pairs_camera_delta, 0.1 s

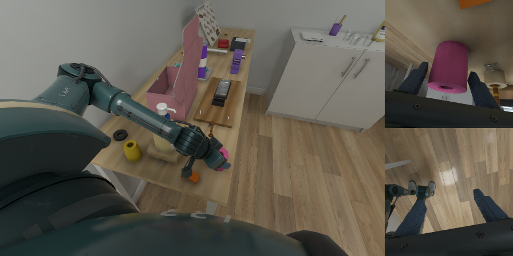R 486 204 229, 0 70 71, 94 24 -23, 84. L 97 103 579, 51 33 79, -52 -61 60, 71. Base. Head 35 46. Camera 533, 0 -70 -72

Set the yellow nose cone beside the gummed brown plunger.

R: position x=+0 y=+0 z=+0 | L: position x=+0 y=+0 z=+0 rotation rx=-0.1 ry=-0.1 rz=-0.1 grip=+12 | base forward=+0 left=+0 turn_left=+0.0 | head pan=-0.1 tilt=+0.0
